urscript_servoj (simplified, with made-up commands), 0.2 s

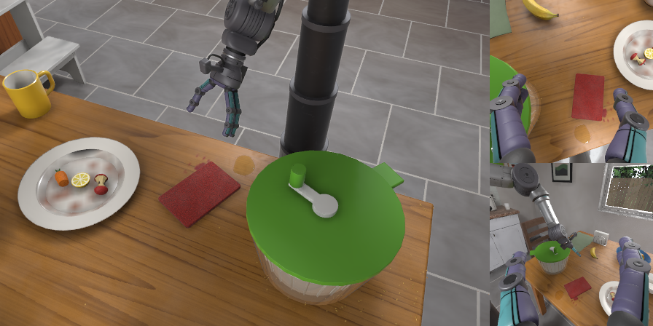R joints 126 112 45 128 -22 -44 -3, 259 -203 1328, 42 90 -7, 90 -41 11, 83, tips 0 -50 96, 8 49 97, -8 49 97. L joints 89 7 28 77 42 37 33, 442 131 1058, 59 11 -80, 10 -99 -6, 82, tips 0 47 96, 8 -46 97, -8 -46 97. Torso joints 628. Camera 708 528 1498, -43 -49 -76, -76 65 0
right: servoj([2.1987, 1.9629, 0.7807, 2.2301, -0.3853, -0.7732, -0.0556])
right: rq_move(0)
right: set_thumb([0.000, -0.050, 0.096])
right: set_index([0.008, 0.049, 0.097])
right: set_middle([-0.008, 0.049, 0.097])
left: servoj([1.5490, 0.1200, 0.4876, 1.3421, 0.7341, 0.6432, 0.5772])
left: rq_move(4)
left: set_thumb([0.000, 0.047, 0.096])
left: set_index([0.008, -0.046, 0.097])
left: set_middle([-0.008, -0.046, 0.097])
set_torso([0.628])

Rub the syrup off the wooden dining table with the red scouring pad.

right: servoj([2.1985, 1.9627, 0.7807, 2.2310, -0.3856, -0.7722, -0.0553])
left: servoj([1.5122, 0.0260, 0.5136, 1.2663, 0.7532, 0.6513, 0.5571])
left: rq_move(0)
left: set_thumb([0.000, 0.050, 0.096])
left: set_index([0.008, -0.049, 0.097])
left: set_middle([-0.008, -0.049, 0.097])
